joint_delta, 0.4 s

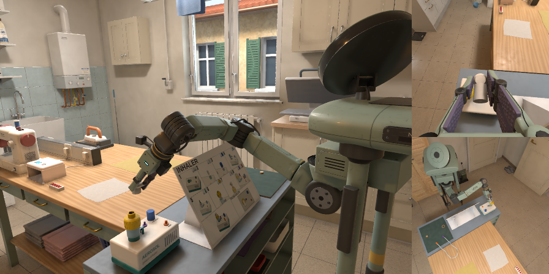R joints -6 114 -74 98 -104 98 83, 603 461 1050, 62 23 -76, 34 -94 0, 27. Torso joints 574. Base. Camera -123 807 1382, 73 -64 -24, -66 -75 -3

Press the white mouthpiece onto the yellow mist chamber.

R410495435468479523589473 B500500500
